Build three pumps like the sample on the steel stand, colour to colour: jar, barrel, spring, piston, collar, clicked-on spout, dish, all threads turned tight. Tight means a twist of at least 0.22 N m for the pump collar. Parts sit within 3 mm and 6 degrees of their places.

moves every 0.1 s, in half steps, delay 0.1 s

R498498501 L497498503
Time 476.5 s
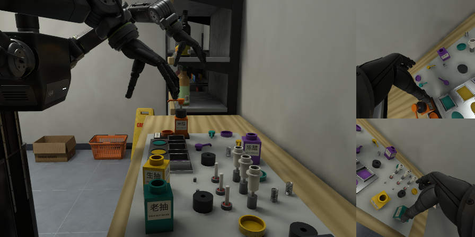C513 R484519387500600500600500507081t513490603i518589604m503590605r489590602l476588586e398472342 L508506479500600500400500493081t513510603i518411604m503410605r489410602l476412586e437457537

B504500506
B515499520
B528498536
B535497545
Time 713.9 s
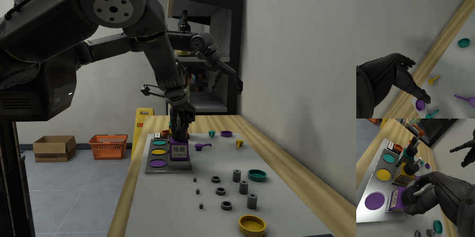C513 R500555438500600499530501595054t513506604i520572605m505573605r492534556l482534549e473479352 L543531483501600500404501529081t513510603i518411604m503410605r489410602l476412586e455481528

R497498497502392501500
R494500498502376501500
R494498500502362501500e535572569
R493498502502354501500e537538601
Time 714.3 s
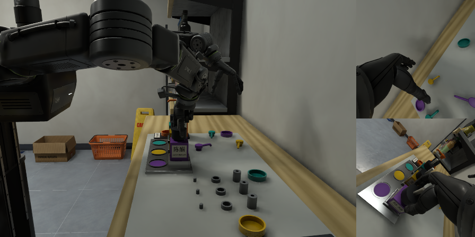C513 R500555437500600498465502594054t513506604i520572605m505573605r492534556l482533550e478496355 L543530483501600500404501529081t513510603i518411604m503410605r489410602l476412586e455481528

R495498503504374501500e531504603
R497496503501420502500
R498498499500464500500
hold
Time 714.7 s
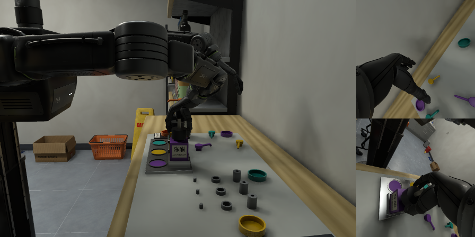C513 R500555438499600501415499553054t513506604i520572605m505573605r492534556l482533550e481497368 L543531483501600500404501529081t513510603i518411604m503410605r489410602l476412586e455481528

hold
hold
hold
hold
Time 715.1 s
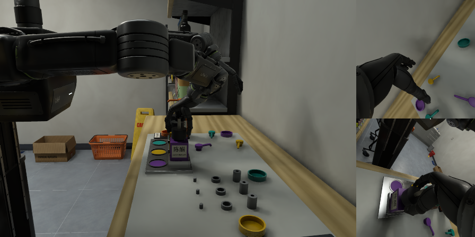C513 R500555438500600500414500551054t513506604i520572605m505573605r492534556l482533550e481497368 L543531483501600500404501529081t513510603i518411604m503410605r489410602l476412586e455481528

Rt500505500i499495500m501495500
hold
Rt500505500i500495500m500495500
Rt500505500i500495500m500495500
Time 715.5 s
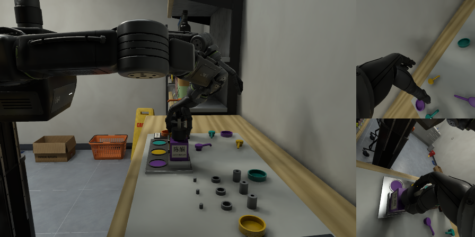C513 R500555438500600500414500551045t513510604i520568605m505568605r492534556l482533550e481497368 L543531483501600500404501529081t513510603i518411604m503410605r489410602l476412586e455481528

Ri500495500m500495500
R498498499500504500500t500501500i500499500m500499500
R498498499500528500500t500506500i500498500m500498499r500500499l500500499
R498500499500558500500t501512499i499496500m500496499r500500497l501500498e488484458
R499500498500594500500t501515498i499494499m500494498
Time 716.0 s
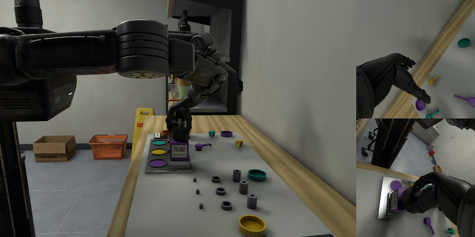C513 R500555438500600500419500559043t512511605i520566605m505567605r492534555l482533550e481496365 L543531483501600500404501529081t513510603i518411604m503410605r489410602l476412586e455481528

R499500498500622500500t501513498l501501498
R499500498501638498500t501514498i499492499m499492498r500500498l501500498e465434431
R498498499502638499500r500500498
R498498499504608499500r500500498l500500498e471392501
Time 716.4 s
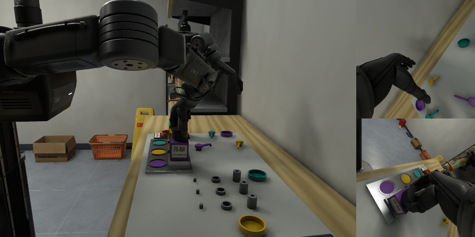C513 R500556438501600498477502597041t512513605i520566605m505567605r492534552l483533547e475485353 L543530483501600500404501529081t513510603i518411604m503410605r489410602l476412586e455481528

R498498501504572501500
R498500499502546501500m500492499r500500498l500500498
R498500499500536500500
R498500499500534500500
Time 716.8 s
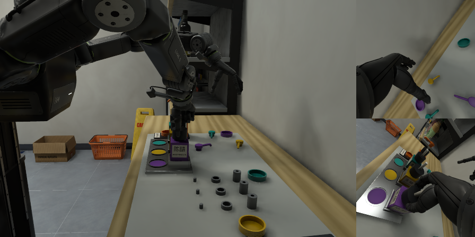C513 R500555438500600500521500598041t512512605i520566605m505566605r492534550l482533545e472470358 L543531483501600500404500529081t513510603i518411604m503410605r489410602l476412586e455481527

R501498498500534500500t502514498r500501498l500501498e482432568
R499500498500534500500e486452554
R496500499500532500500
R494502500499540502500
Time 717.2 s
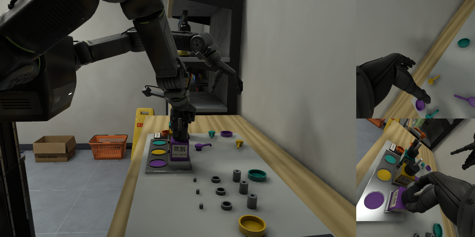C513 R500555438500600500540500592041t513512605i520566605m505566605r492534548l482534543e469461367 L543531483501600500404501529081t513510603i518411604m503410605r489410602l476412586e455481527

R498502499500574500500r500501499l500501500e529596429
R503500497501612498500e536604452
R505498495501638496500
R503498497501648496500e534536565
